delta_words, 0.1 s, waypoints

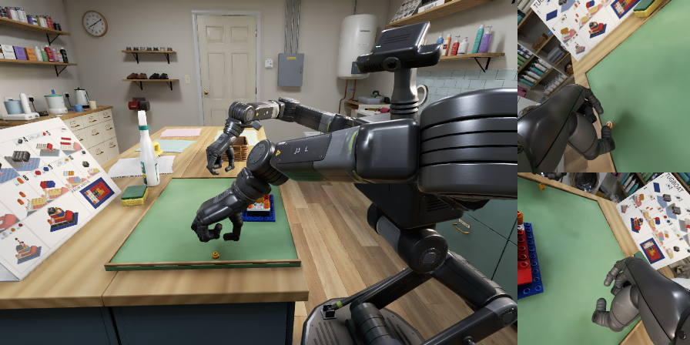R -124 317 821, 1 100 1, -74 1 -68, 13, tips 17 27 106, 18 67 108, 6 44 75, -10 40 66, -21 39 60. L -89 344 477, -4 100 1, 100 4 0, 12, tips 17 -28 107, 17 -66 108, 6 -43 74, -10 -41 66, -22 -40 59. Base. Camera 392, 0 35 94, 100 -1 0

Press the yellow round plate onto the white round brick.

R away 1 tipaway 0 open 1t500502499i500500500m500500500r500499499l500500500 L left 4 down 10 near 12 ccw 2t501499500i500500501m500500500l500500500 B500500501
